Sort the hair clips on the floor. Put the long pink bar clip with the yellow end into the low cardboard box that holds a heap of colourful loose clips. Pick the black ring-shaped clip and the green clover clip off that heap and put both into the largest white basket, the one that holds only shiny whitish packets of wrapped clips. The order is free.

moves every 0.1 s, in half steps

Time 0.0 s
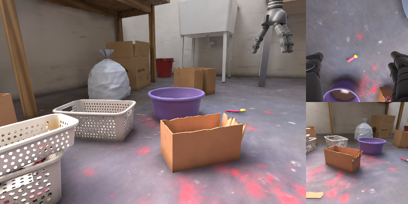C514 R643490475500600500525500403152t500408677i515590678m485590678e687360563

R500498498t500501500i500499500m500499500
R491498490498504500500t500509500i500491500m500491500
R475498475498510500500t500512500i500488500m500488500
R471498472498512500500t500511500i500489500m500489500
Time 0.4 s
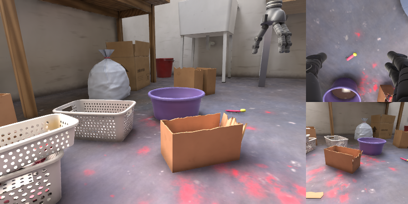C514 R640490472500600498520498402140t500418677i515580679m485580679e686367564

R479500480498508500500t500509499i500490499m500490499
R487498487498506500500t500507500i500489500m500489500
R489498488500506500500t500506500i500489500m500489500
R488498486500504500500t500506500i500489500m500489500
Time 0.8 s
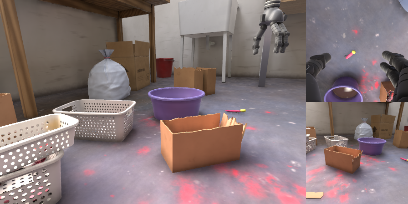C514 R636490469500600497515497401118t500427677i515568678m485568678e686382564

R487498487498504500500t500507500i500489500m500489500
R487498487498506500500t500507500i500489500m500489500e495534495
R488498486t500508500i500489500m500489500e493536496
R487498487500504502500t500508500i500489500m500489500e488522495
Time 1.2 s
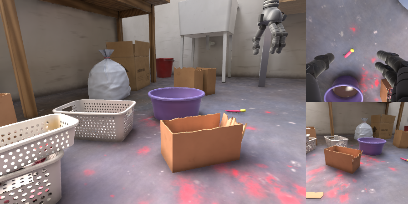C514 R633490466499600495512496401097t500435677i515555678m485555678e685391563

R487498487500506502500t500509500i500488500m500488500e486508495
R487498487498506500500t500509500i500488500m500488500e488502495
R486498485498506500500t500509500i500488500m500488500e489502497
R486498483498506500500t500509500i500488500m500488500e484502494
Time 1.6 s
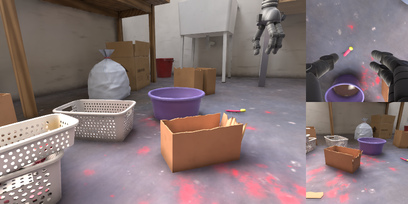C514 R630490463499600495507495400073t500446677i515541678m485541678e681394562

R484498483498506500500t500510500i500488500m500488500e484502494
R484498485498506500500t500511500i500488500m500488500e486504493
R484498485498506500500t500512500i500494500m500494500e488506495
R484498485498506500500t500512500i500495500m500495500e486502493
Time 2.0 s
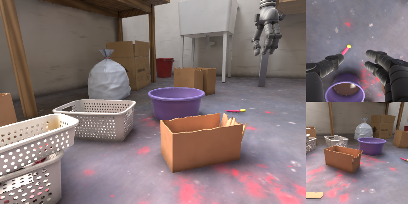C514 R626490460499600493503493400048t500459677i515529678m485529678e677396560

R486498483498506500500t500513500e486500495
R476498477496510501500t500502499e481508490
R463500466496516501500t500509497i500492498m500492498e470520485
R455500457496518501500t500505500i500499500m500499500e457524477
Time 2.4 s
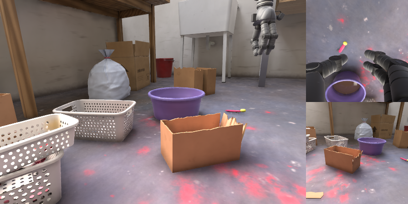C514 R619491454498600491493490401034t500468676i515525678m485525678e671399557

R447500451494520501500t500511498i500493498m500493498e455524474
R439500445492524502500t500499501i500503500m500503500e454528472
R437500443492526502500t500499501e453534468
R439500443492526502500i500504501m500504501e452532464
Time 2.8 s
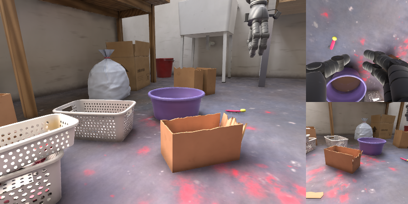C514 R606491442495599486475485404032t500471676i515525677m485525677e660406550

R439500443492524502500
R439500443493524504500e457524465
R439500443493524504500e456502470
R439498445492524502500e452480471
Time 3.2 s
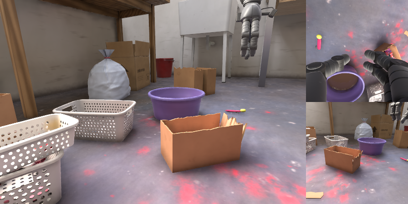C514 R592492429491598481458479412033t500471677i515527678m485527678e648410541

R441498444492524502500e451474469
R439500443493524504500e451468469
R437500443493524504500e453470468
R437500443492526502500e456490463
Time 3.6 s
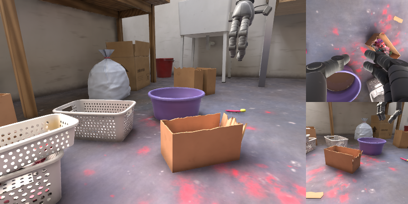C514 R577493416487597478442475422033t500471677i515527678m485527678e636404533

R438500441490526502500e461510460
R439500443492524502500
R436500441493526504500
R439500443493526504500
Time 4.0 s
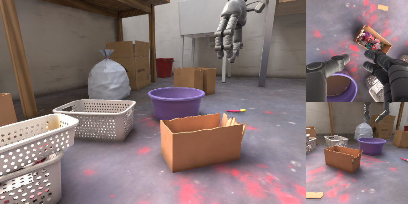C514 R563493403482595476429470437033t500471677i515527678m485527678e626406522

R438500441490524502500
R436500441492524502500
R436502441493526504500
R438500441493526504500e467514448
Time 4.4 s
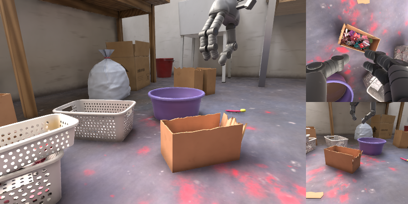C514 R548494391476594474418466454033t500471677i515527678m485527678e618411510

R439500443493526504500
R439500443493526504500
R436500441493526504500
R436500441493524504500
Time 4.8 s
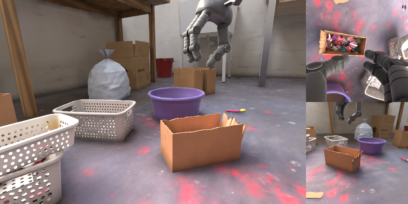C514 R534495378470592474411464472033t500471677i515527678m485527678e610414497

R438500441493524504500
R441500442492524502500e475514440
R449498451493522504500e479510449
R460498462495518503500e486510460
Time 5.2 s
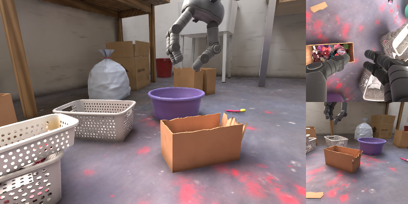C514 R521495366465590475408462490033t500471677i515527678m485527678e604416484

R478498479497510503500
hold
R500498500
hold
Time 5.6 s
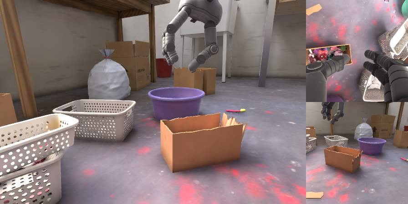C514 R519495364464590474408461493033t500471677i515527678m485527678e603417481

hold
R502496500
hold
R502494500
R502494500
hold
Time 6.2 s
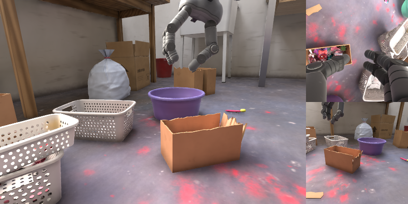C514 R519495364464590474408461493033t500471677i515527678m485527678e603417481

hold
hold
R502504500e500510498
R502516500e500522498
R500530500e500536498
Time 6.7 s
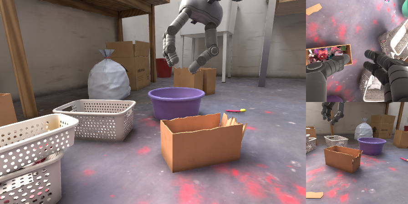C514 R519497364464590475408461493033t500471677i515527678m485527678e603419481

R500540500e501546498
R502546500e501548498
R502544500e501546498
R500536500e500542498
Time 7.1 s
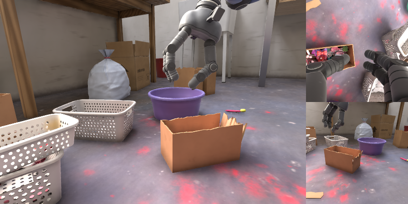C514 R519508364464590475408461493033t500471677i515527678m485527678e603428481

R500536500e500544498
R502538500e500546498
R502540500e501548498
R500532500e501542498
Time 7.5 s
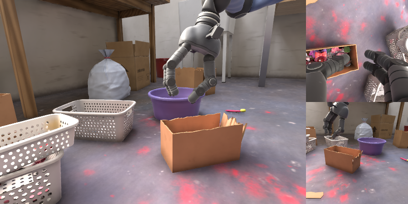C514 R519517364464590474408461493033t500471677i515527678m485527678e603438481

R500528500e500536498
R500532500e500540498
R502538500e500544498
R502538500e500544498
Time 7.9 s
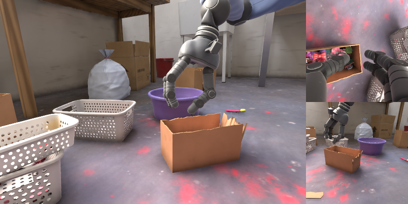C514 R519525364464590474408461493033t500471677i515527678m485527678e603446481

R500534500e500542498
R500524500e500536498
R500510500e500524498
hold
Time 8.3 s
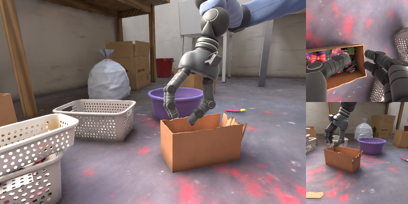C514 R519531364464590474408461493033t500471677i515527678m485527678e603453481

hold
hold
hold
hold
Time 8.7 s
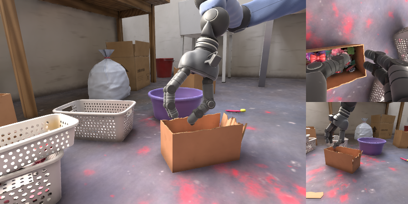C514 R519531364464590474408461493033t500471677i515527678m485527678e603453481

R509510520500502500500
R517524537
R511540530
R507550511
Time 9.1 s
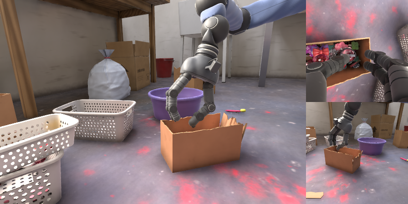C514 R521536369464590475408461494033t500471677i515527678m485527678e606456486

R503548503
R500534502
R500524500
R500518500e502508500
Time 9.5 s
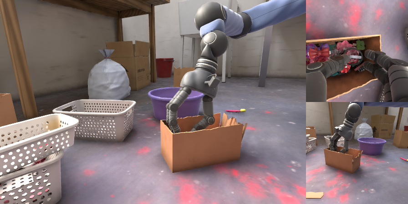C514 R521545370464590475408461494033t500471677i515527678m485527678e608460485

R502516500e499504496
R500514500
hold
R502502500
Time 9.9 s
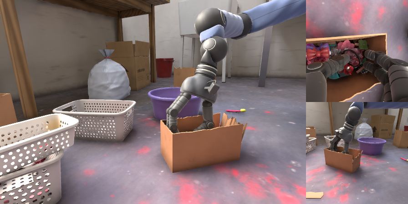C514 R521549370464590475408461494033t500472677i515527678m485527678e608461485

hold
hold
Rt500499500
hold
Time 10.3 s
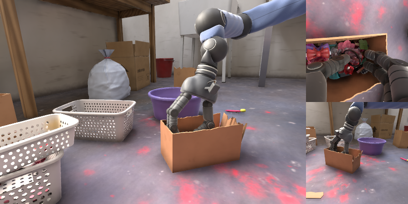C514 R522549370464590475408461494032t500472677i515527678m485527678e608461485

R500498500502498500500t500499500i500495500m500495500
R502498500503496495500t500499500
R504496499504494493500
R504494499504494493500i500495500m500495500
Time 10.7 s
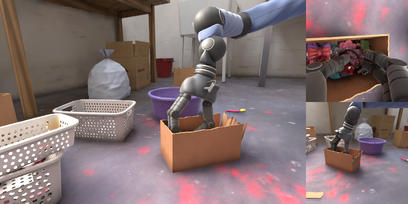C514 R522549370468591475407464490028t500472676i515522678m485522678e607460483

R502494501504494493500i500495500m500495500
R502496501504494493500i500495500m500495500
R504496501504494493500i500495500m500495500
R504494501504494493500i500495500m500495500
